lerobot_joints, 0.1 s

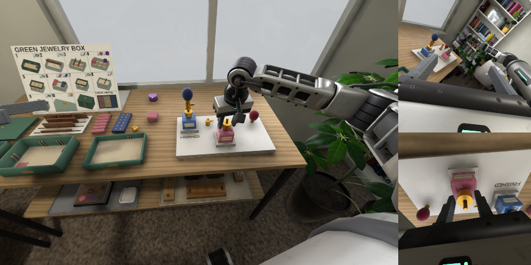R joints 63 53 -67 103 -113 89 -129, 474 -262 868, 17 -2 -99, 10 100 0, 42. L joints 27 40 2 101 -56 84 -27, 423 190 1085, 6 -100 -7, -90 -9 42, 110. Torso joints 380. Camera 116 -27 1254, 65 -23 -72, -34 -94 0
{"right_j1.pos": 63.5, "right_j2.pos": 53.5, "right_j3.pos": -66.7, "right_j4.pos": 103.2, "right_j5.pos": -112.5, "right_j6.pos": 88.8, "right_j7.pos": -128.6, "right_grip.pos": 38, "left_j1.pos": 27.0, "left_j2.pos": 39.5, "left_j3.pos": 2.2, "left_j4.pos": 101.4, "left_j5.pos": -56.3, "left_j6.pos": 84.2, "left_j7.pos": -27.1, "left_grip.pos": 100, "t1.pos": 380.0}

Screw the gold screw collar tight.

{"right_j1.pos": 63.6, "right_j2.pos": 53.2, "right_j3.pos": -66.6, "right_j4.pos": 102.4, "right_j5.pos": -111.7, "right_j6.pos": 89.2, "right_j7.pos": -129.1, "right_grip.pos": 38, "left_j1.pos": 27.0, "left_j2.pos": 39.5, "left_j3.pos": 2.2, "left_j4.pos": 101.4, "left_j5.pos": -56.3, "left_j6.pos": 84.2, "left_j7.pos": -27.1, "left_grip.pos": 100, "t1.pos": 380.1}
